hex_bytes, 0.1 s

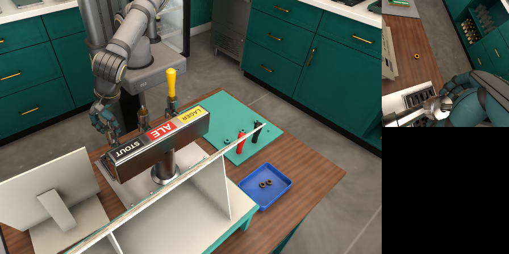R -224 542 530, 29 95 -13, -87 32 38, 42, tips 12 11 104, 21 65 105, 5 66 105. Base. Camera 747, 1 71 71, 100 -2 0

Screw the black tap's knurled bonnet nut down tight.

8048077FE7ED72D57F70D800800800800800800800800800800800800
